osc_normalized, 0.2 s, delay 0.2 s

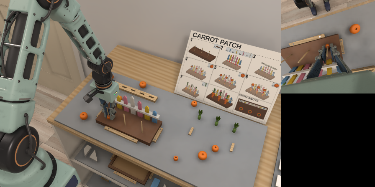R 430 27 56, -1 0 -100, 0 100 0, 16. Base. Camera -95 -427 912, 59 34 -73, 47 -88 -3

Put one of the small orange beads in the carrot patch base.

[-0.001, 0.000, 0.002, 0.000, 0.000, 0.000, 0.47, 0.000, 0.000, 0.000]
